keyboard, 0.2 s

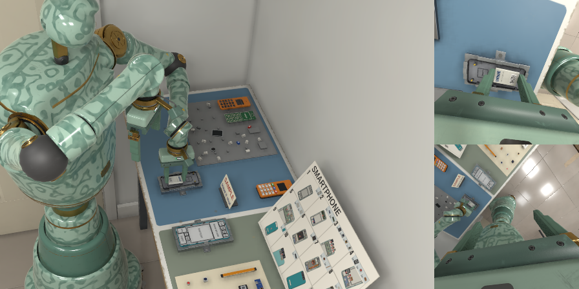R -105 955 998, -1 100 0, -31 0 -95, 110. L -41 1420 1306, -2 99 -11, -96 -5 -26, 49. Base. Camera 1465, 5 69 72, 100 -7 0

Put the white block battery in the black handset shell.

L> a1 f1 w3 k1 x11
